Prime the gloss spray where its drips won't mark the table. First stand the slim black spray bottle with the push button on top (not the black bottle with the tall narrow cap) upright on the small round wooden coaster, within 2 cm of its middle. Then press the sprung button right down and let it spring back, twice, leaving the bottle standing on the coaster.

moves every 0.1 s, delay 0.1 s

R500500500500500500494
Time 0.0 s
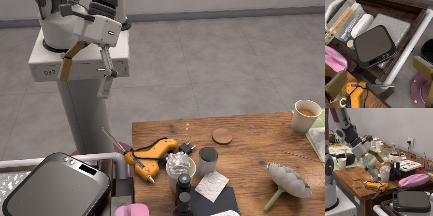C544 R454620389470577444423515562144

R504500497500499500500
R511499493501496500481
R524498485501492500500
R536496477502488500474
R547495469502484501500
R553495465502482502484
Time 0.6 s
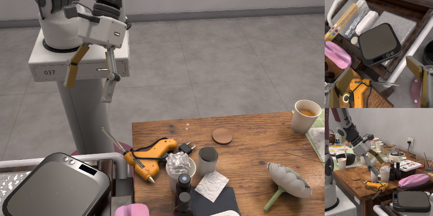C544 R460620385474578443419515557113

R557495462502480502500
R559495462501479502485
R559497461501479502500
R559500462500479503489
R559504462500479504500
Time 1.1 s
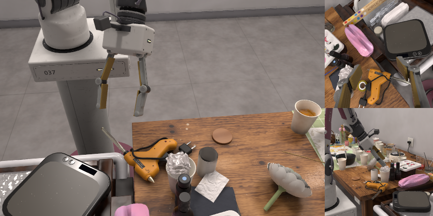C544 R482618371487579440406510534083

R558508462500479504491
R557512463500479504500
R553515465500480505497
R546515471499482504500
R536513477499486504500
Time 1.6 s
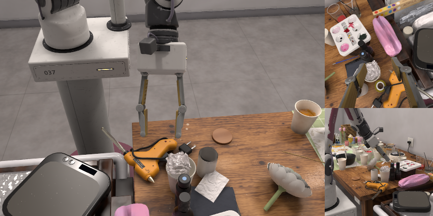C544 R505621356499579439400504507060

R523509485499490502500
R512505492
hold
hold
hold
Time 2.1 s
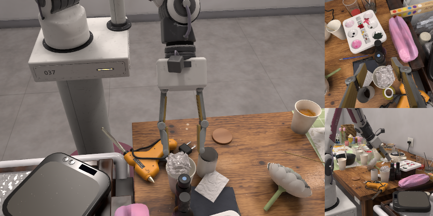C544 R515625350504579439400500493060

R500501500
R500507496
R501516492
R501530484
R502541478
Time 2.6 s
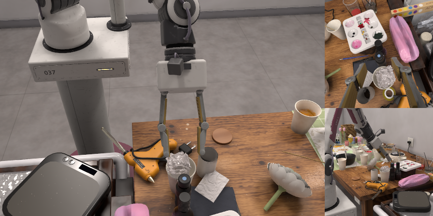C544 R515627349504579439400500493060

R501547476
R501545477
R501537481
R501528485
R501517491
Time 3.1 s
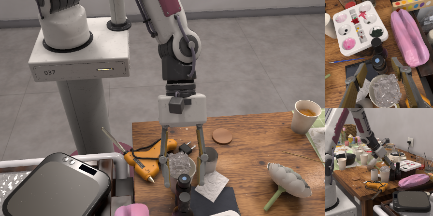C544 R515643340504579439400500493060

hold
hold
R500500500500500500470
hold
hold
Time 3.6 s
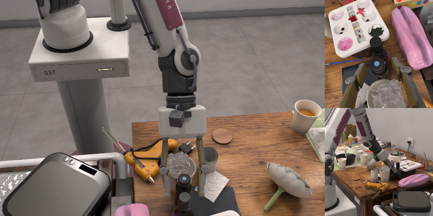C544 R515648338504579438400500493060

hold
hold
hold
R500499500
R500493500500500500494
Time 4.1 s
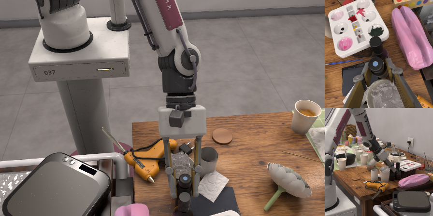C544 R515648338504579439400500493034

R500484500
R500472500
R500464500
R500464500
R500469500
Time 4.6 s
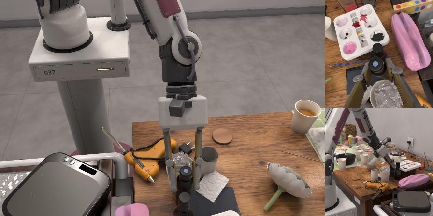C544 R515639338504579439400500493034

R500481500
R500490500
hold
hold
hold
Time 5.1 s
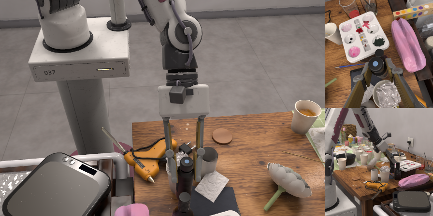C544 R515633338504579439400500493034

R500491500
R500480500
R501463501
R503450504500499500500
R510447517500495500500
R518452531500491500500
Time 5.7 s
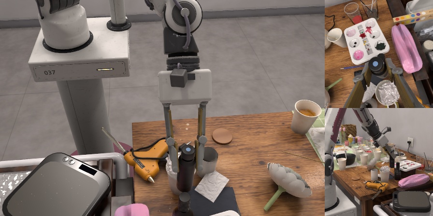C544 R516621338505579439400500493034

R526470547500487500500
R531486556500485500500
R534499561500483500500
R536503563501482500500
R536505564501482500500
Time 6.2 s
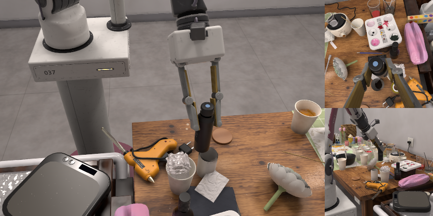C544 R527612358516578440403500474034

R535506564501482500500
R534511563501483500500
R533518560501483500500
R530530553501485500500
R525541545501487500500
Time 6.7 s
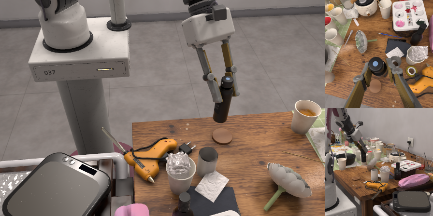C544 R541616383529579446412500452034

R517549532501491500500
R511552521500494500500
R506550512
R503542507500498499500
R501530503
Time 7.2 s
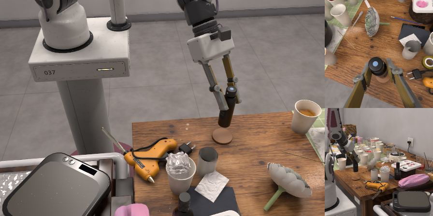C544 R547635394535579449418499443034

R500517501
hold
hold
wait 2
R500505500
R500510500
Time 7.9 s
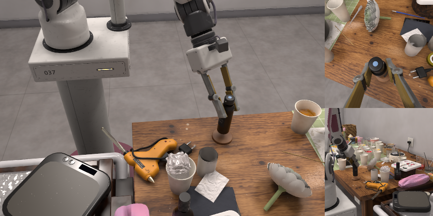C544 R547641394536579450418500442034

R500515500
R500515500500500500526
R500511500
hold
hold
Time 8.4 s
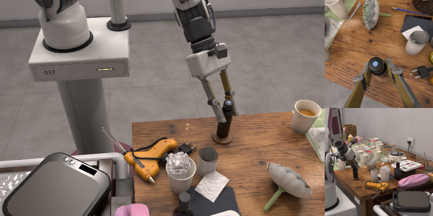C544 R547645394536579450418500442036

hold
hold
R500498500
R500490500
R501479500501500501500
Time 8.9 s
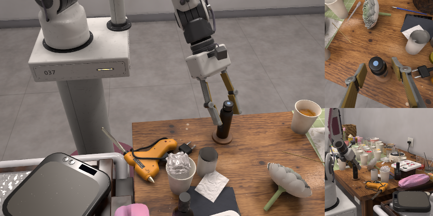C544 R547646394536579450418500442060

R501468500
R502462500
R501464500
R501470500501500500460
R501479500501500500460
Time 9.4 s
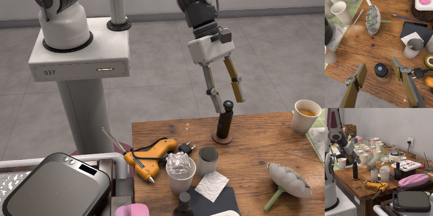C544 R547633394535579450418500442060

R501486499500500500460
hold
R500497500500500500460
R500499500500500500479
hold
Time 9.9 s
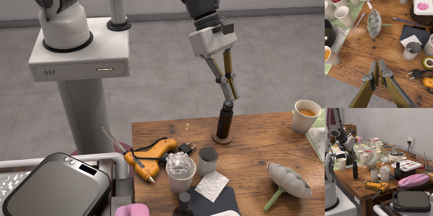C544 R548629394535580451418500442000

hold
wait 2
R500506500
R500512500
R500520500
R499523501
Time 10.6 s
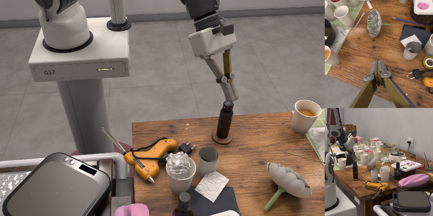C544 R548630394535580451418500442000

R499519501
hold
hold
hold
hold
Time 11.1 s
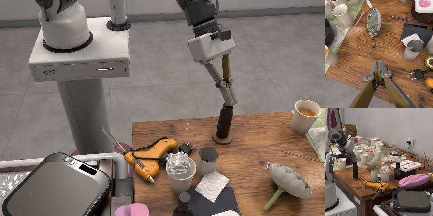C544 R548633394536578450418501442000

R499504500
R500495500
R500489500
R500489500
R500495499
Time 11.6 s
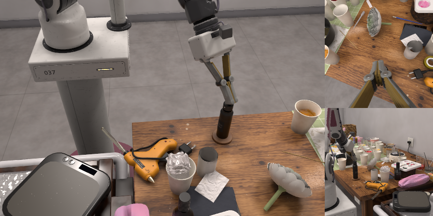C544 R547631394535580451418500442000

R500504500
R500515500
R499522501
R499519501
hold
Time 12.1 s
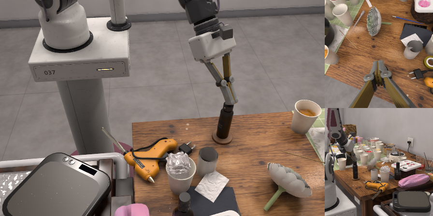C544 R548633394535579450418500442000

hold
hold
hold
R499504500
R500494500502500502517
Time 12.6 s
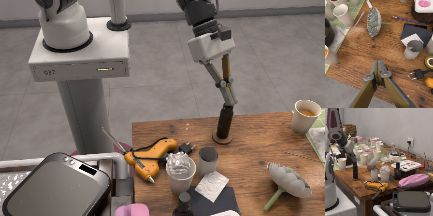C544 R548633394536578449418501443000

R499482501
R497472504501500501540
R491461513500500500540
R484456523500500500540
R480459528500500500540
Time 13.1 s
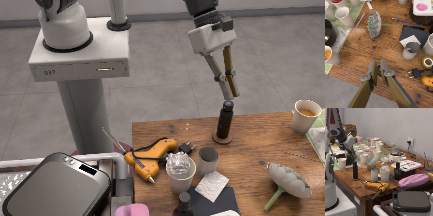C544 R547626395535580451418500443021

R481468527500500500540
R487480518500500500540
R493491510500500501540
R498498503501500501540
R500500500501500501540
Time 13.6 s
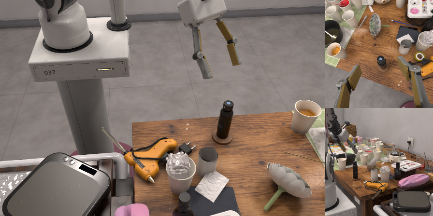C544 R540613404535579450418500442087

R500500500500500500540
R500500500500500500540
R500500500500500500525
hold
hold
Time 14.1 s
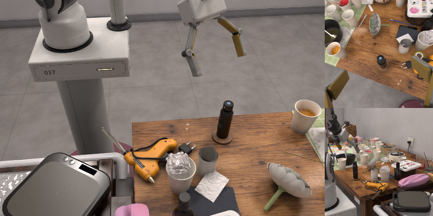C544 R540613404535580451418500442144

hold
hold
hold
hold
hold
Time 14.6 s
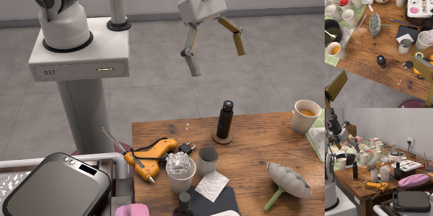C544 R540613404535580451418500442144

hold
hold
hold
hold
hold
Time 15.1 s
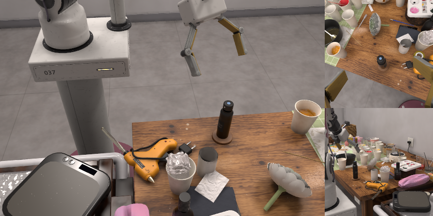C544 R540613404535580451418500442144

done
